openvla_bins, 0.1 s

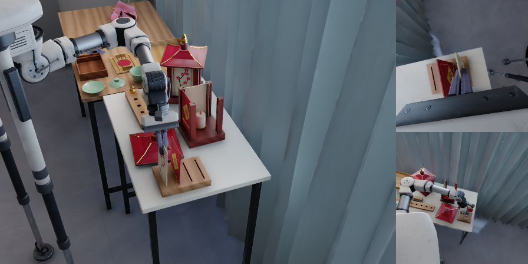R -113 59 1401, 9 96 26, -94 17 -30, 2. Camera 1090, 1 -77 -63

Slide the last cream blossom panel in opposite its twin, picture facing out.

128 116 118 128 127 128 0
